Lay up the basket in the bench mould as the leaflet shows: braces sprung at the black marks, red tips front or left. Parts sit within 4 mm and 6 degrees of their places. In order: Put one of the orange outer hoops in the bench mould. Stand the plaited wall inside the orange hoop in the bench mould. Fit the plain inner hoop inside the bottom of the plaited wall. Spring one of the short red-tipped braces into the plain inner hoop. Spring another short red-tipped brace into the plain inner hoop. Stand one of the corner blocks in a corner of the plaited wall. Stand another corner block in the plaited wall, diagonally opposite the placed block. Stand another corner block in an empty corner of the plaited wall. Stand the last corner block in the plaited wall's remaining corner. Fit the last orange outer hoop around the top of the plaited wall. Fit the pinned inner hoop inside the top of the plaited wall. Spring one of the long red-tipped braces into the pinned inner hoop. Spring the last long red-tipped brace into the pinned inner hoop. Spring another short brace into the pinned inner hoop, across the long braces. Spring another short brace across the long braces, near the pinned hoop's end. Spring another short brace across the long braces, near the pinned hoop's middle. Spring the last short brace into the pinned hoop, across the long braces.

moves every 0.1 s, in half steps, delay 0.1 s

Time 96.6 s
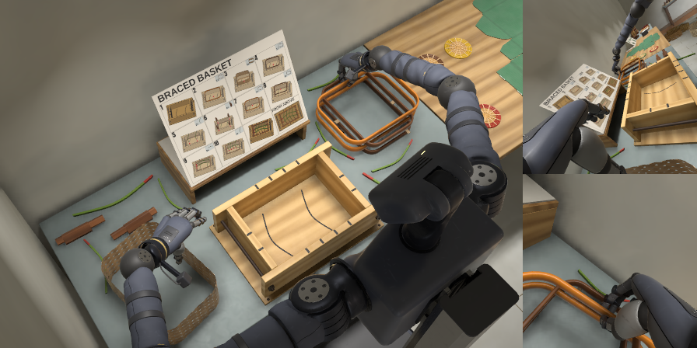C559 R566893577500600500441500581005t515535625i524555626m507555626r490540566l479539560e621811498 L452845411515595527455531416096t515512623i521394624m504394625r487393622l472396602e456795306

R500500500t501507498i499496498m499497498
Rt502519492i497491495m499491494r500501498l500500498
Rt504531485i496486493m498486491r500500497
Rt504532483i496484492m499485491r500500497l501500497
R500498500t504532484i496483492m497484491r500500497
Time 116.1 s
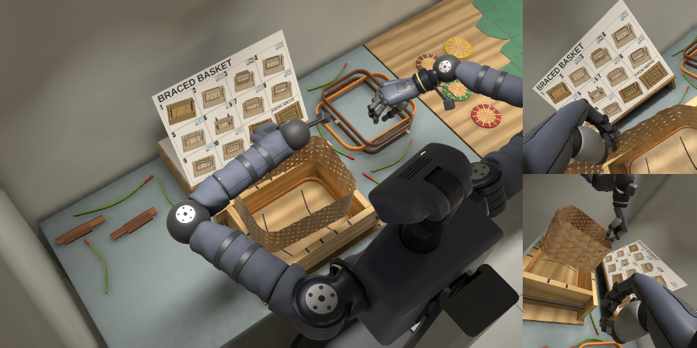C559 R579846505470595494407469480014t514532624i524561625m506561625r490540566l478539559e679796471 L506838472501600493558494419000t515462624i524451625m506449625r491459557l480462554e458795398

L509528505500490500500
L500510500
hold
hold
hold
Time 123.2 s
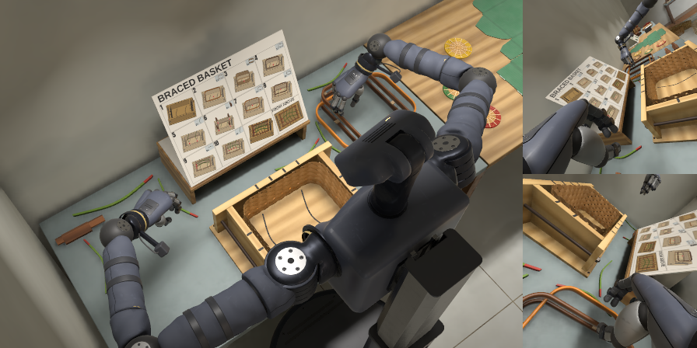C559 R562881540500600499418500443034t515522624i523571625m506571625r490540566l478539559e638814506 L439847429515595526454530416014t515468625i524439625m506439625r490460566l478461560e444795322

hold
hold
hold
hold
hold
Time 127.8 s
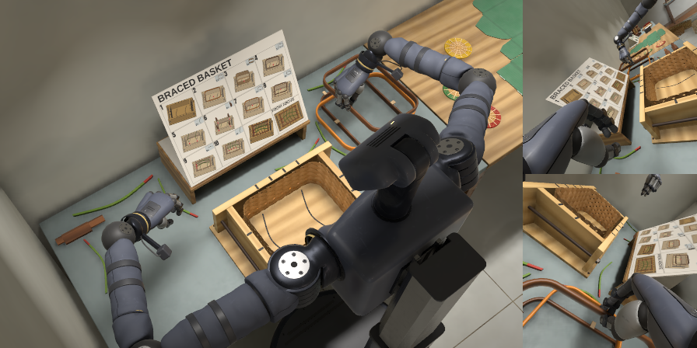C559 R562879541500600500419500441000t515536624i524550626m507551625r490542556l478541551e637814507 L440846427514595527454531417014t515468625i524439625m506439625r490460566l478461560e444795322

hold
R498500499
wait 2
R500498500
hold
Rt504532484r500501500l501498502
hold
Rl502498502
Rl502498502
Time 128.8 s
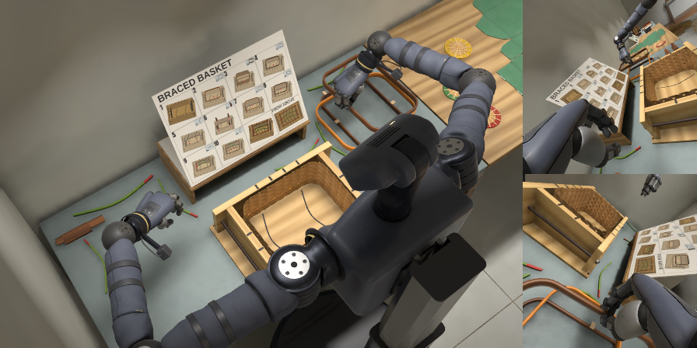C559 R562878541500600500419500441000t515536624i524551626m507551625r490543556l479540552e636814507 L440846427514595527454531417014t515468625i524439625m506439625r490460566l478461560e444795322

hold
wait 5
B496500500
B486500500
B471500500
B457500500
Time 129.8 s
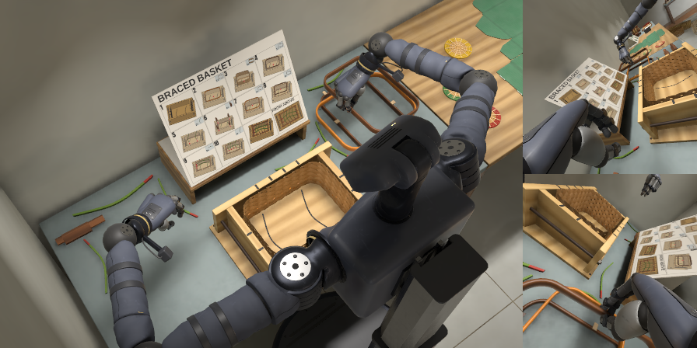C559 R564879538500600500419500441000t515536624i524551626m507551625r490543556l480538554e638814505 L442847425515595527454530416014t515468625i524439625m506439625r490460566l478461560e445795320

B447500500
B442500500
B443500500
B448500500
B458500500
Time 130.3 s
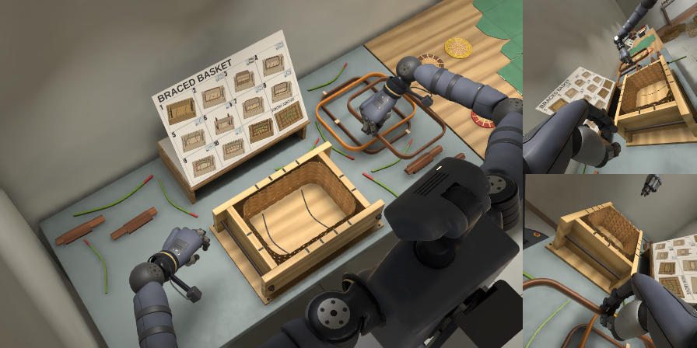C559 R582878514500600500419500441000t515536624i524551626m507551625r490543556l480538554e654814483 L460846401514595527454531417014t515468625i524439625m506439625r490460566l478461560e462795298

B471500500
B487500500
hold
hold
hold
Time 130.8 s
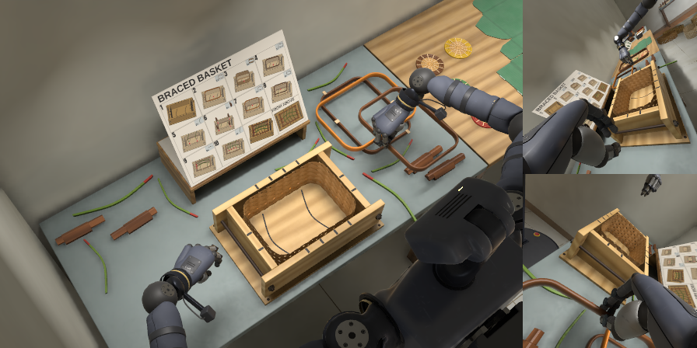C559 R587878507500600500419500441000t515536624i524551626m507551625r490543556l480538554e662814473 L466846393514595527454531417014t515468625i524439625m506439625r490460566l478461560e469795288

hold
hold
hold
hold
R486476496497508501500
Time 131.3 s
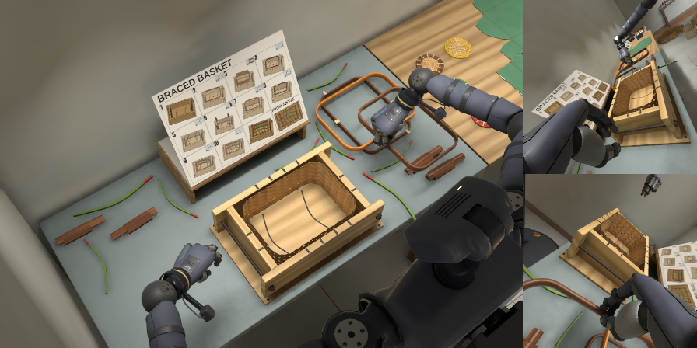C559 R587878507500600500419500441000t515536624i524551626m507551625r490543556l480538554e662814473 L466846393514595527454531417014t515468625i524439625m506439625r490460566l478461560e469795288

R473450486493516503500
R454440476490530508500
R434442469485542512500
R422444466486546515500
R419446464487548518500
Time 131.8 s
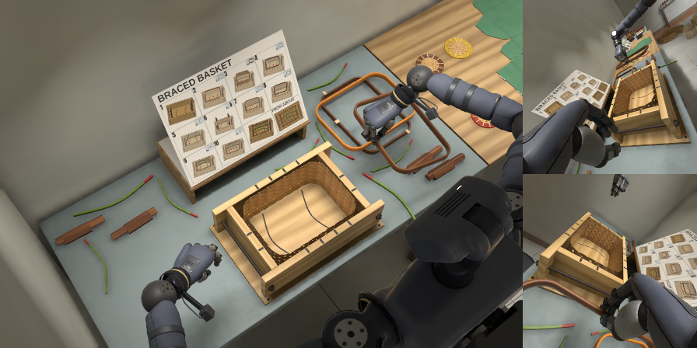C559 R575866501492599492407490464000t515536624i524550626m507551625r490543556l480538554e664812472 L466846393514595527454531417014t515468625i524439625m506439625r490460566l478461560e469795288

R420448463487548518500e511486497
R421450464490548517500
R423452465493548519500
R424454463493546519500
R429456463495542520500
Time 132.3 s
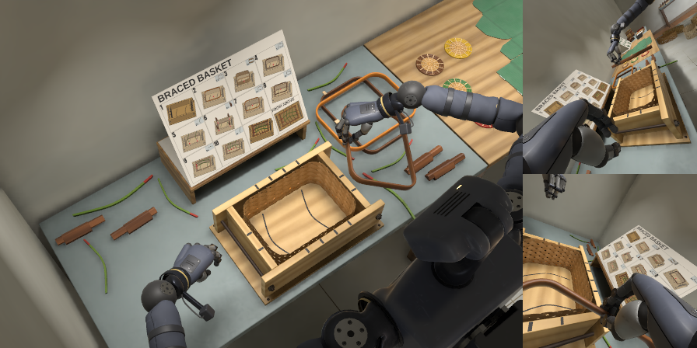C559 R553852491472596491404473508000t515536624i524550626m507551625r490543556l480538554e665809472 L465846393514595527454531417014t515468625i524439625m506439625r490460566l478461560e469795288

R430458464497538520500e476514509
R433462464498538518500e464536509
R432462465498540518500e449560506
R429460466500542519500e431576502
R425458466503546518500
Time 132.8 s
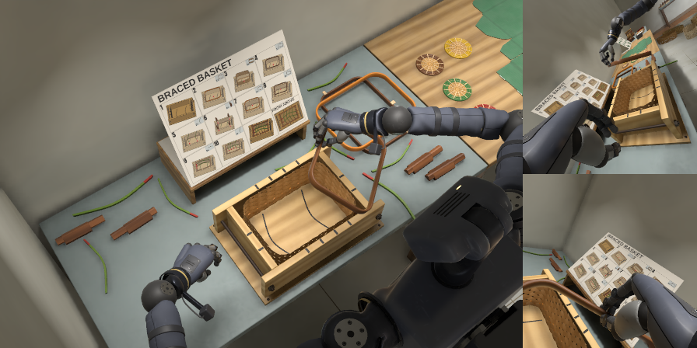C559 R534841482455589502419458541000t515536624i524550626m507551625r490543556l480538554e657815474 L466846393514595527454531417014t515468625i524439625m506439625r490460566l478461560e469795288

R420456463505548519500
R416458461506548520500
R419464460507546519500
R440488468506534513500
R463512480505522508500e435526479
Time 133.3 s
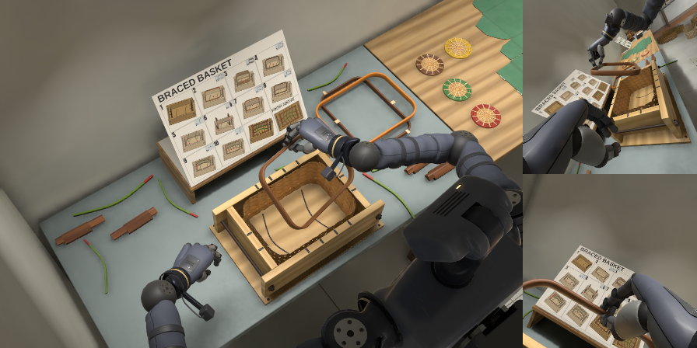C559 R513830472445579526450444566000t515536624i524550626m507551625r490543556l480538554e626834472 L465846393514595527454531417014t515468625i524439625m506439625r490460566l478461560e469795288

R484516492502512504500
hold
hold
hold
R502502497501502498500
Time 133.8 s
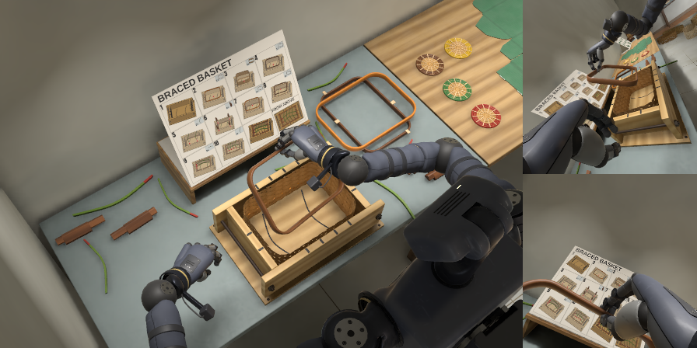C559 R510832471445578531456442569000t515536624i524550626m507551625r490543556l480538554e617838469 L466846393514595527454531417014t515468625i524439625m506439625r490460566l478461560e469795288

R506506494
R506530494500502500500
R505558496
R503580495e524534480
R503590495e527532479
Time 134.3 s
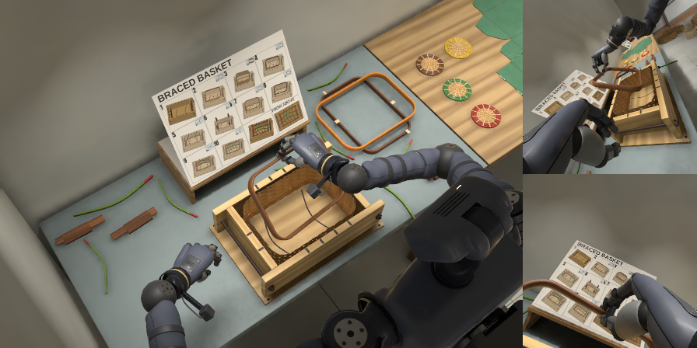C559 R511841469446578532457442569000t515536624i524550626m507551625r490543556l480538554e619842466 L465846393514595527454531417014t515468625i524439625m506439625r490460566l478461560e469795288

R505594496e526534476
R506590494501502498500e523534474
R506578490504506493500e505530473
R506568487507512488500e488526474
R503558488509516485500e472522476
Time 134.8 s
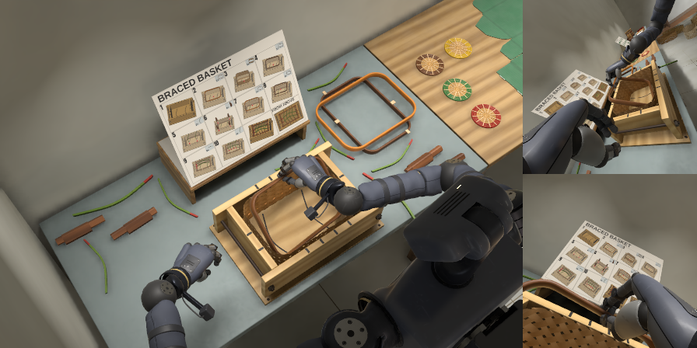C559 R512864468450579535457442569000t515536624i524550626m507551625r490543556l480538554e624850460 L466846393514595527454531417014t515468625i524439625m506439625r490460566l478461560e469795288

R499550490510516480500
R496550495504514479500
R496548500498512480500
R498532499498506487500
R502512497
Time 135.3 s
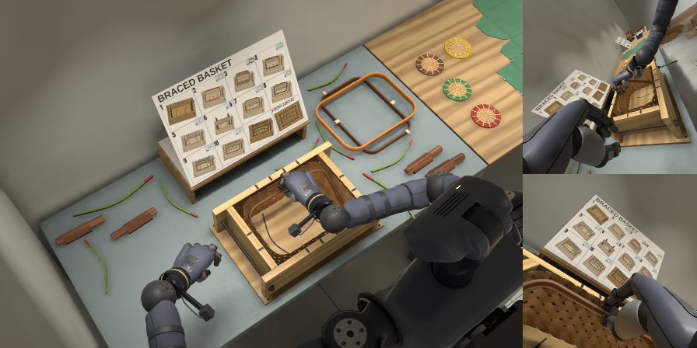C559 R512878467468584544457446572000t515536624i524550626m507551625r490543556l480538554e616855454 L465846393514595527454531417014t515468625i524439625m506439625r490460566l478461560e469795288

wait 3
Rt503525489i496487494m498490494l500500501
Rt501509497i499496498m499496498l500500501
R501500498t500499500i500501500m500501500l501500500
Rt500498500i500502500m501502500l501500500
Rt500497500i500503500m501503500
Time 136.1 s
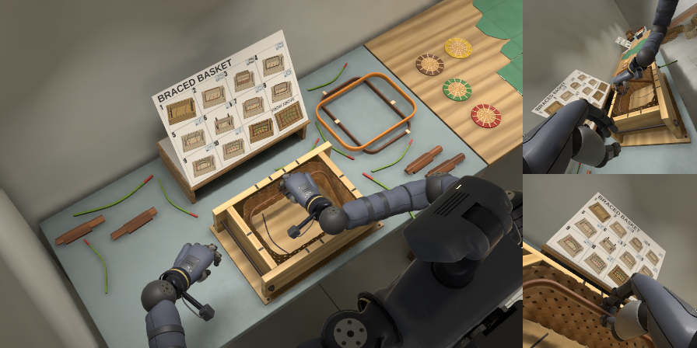C559 R512879466469584544456446572002t515535624i524552626m507552625r490543556l479538554e616856453 L465846393514595527454531417014t515468625i524439625m506439625r490460566l478461560e469795288

Rt500496500i500504500m500504500
Rt500495500i500510500m499508500r500498503l500500503
Rt500499500i500507500m499506500r500499503
Rt500502500r500498506
Rr500499503
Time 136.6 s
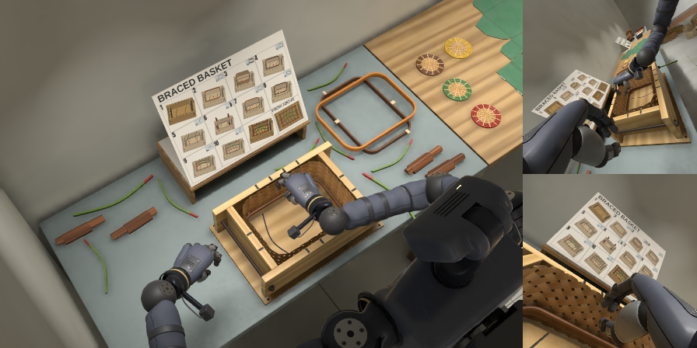C559 R513879466469584544456446572016t515530624i524560626m507560625r490542559l479538556e616856453 L465846393514595527454531417014t515468625i524439625m506439625r490460566l478461560e469795288

R500496500l500500501
R505478496r500500502l500500501
R508456491e495490511
R513434482r500500502l501501501e493486515
R518418474r500500502e488484512
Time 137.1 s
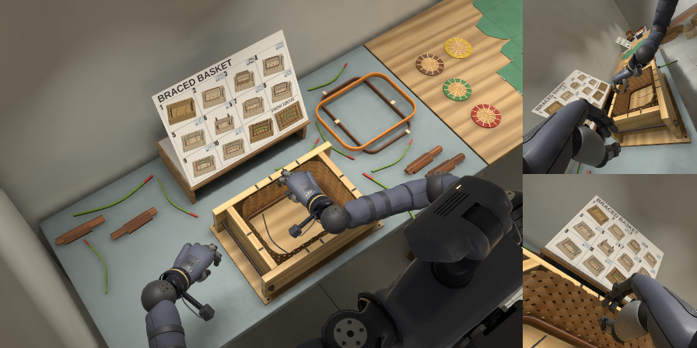C559 R513874465469584544456446572014t515532624i524561626m507561625r490541563l479538558e615855454 L465846393514595527454531417014t515468625i524439625m506439625r490460566l478461560e469795288

R517410475r500500502l500501501e483482513
R512414484e477482511
R505446491r500499501l500500501e481488507
hold
hold
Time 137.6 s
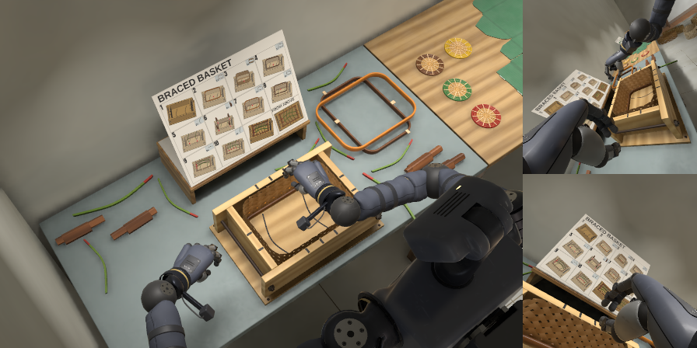C559 R517854460469584544456446572014t515532624i524561626m507561625r490541565l479539559e611851457 L465846393514595527454531417014t515468625i524439625m506439625r490460566l478461560e469795288

hold
R503500499
Rt500495501i499507501m499497498
Rt499482503i498521503m498486486
Rt500467502i495534501m499482468
